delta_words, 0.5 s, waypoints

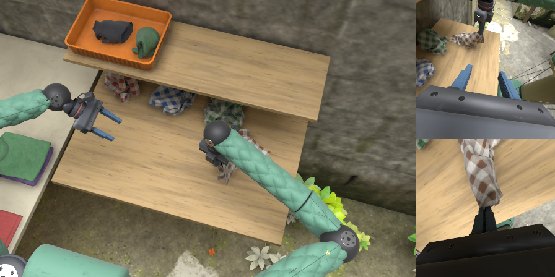R 35 1540 714, 0 100 0, 84 0 -55, 3. L -304 1395 765, 79 57 -23, -28 0 -96, 59. Base. Camera 1705, 0 89 46, 100 -1 0

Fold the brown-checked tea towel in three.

R left 16 up 56 near 4 ccw 22 L right 0 B500500500
